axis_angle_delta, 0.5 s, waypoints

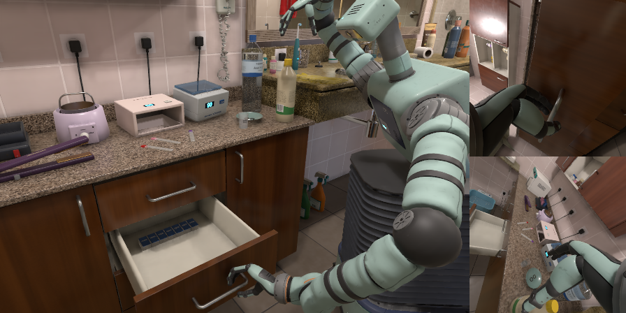R 457 -127 646, 0 0 -100, 100 0 0, 81, tips 13 -10 103, 18 89 104, 3 90 105. L 611 349 61, 72 -3 -69, -60 47 -64, 22, tips 12 -22 104, 17 -57 106, 4 -57 105. Camera 561 899 673, 9 -91 -41, -100 -10 -1

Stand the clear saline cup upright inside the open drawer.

right position: 0.0 0.0 0.0; rotation: 0.49 -0.87 0.06 0.1
left position: -4.7 -1.3 6.3; rotation: 0.17 0.32 0.93 2.6; gripper: 2.2; thumb: 0.0 0.1 0.1; index: 0.0 0.1 0.0; middle: 0.0 0.0 0.0
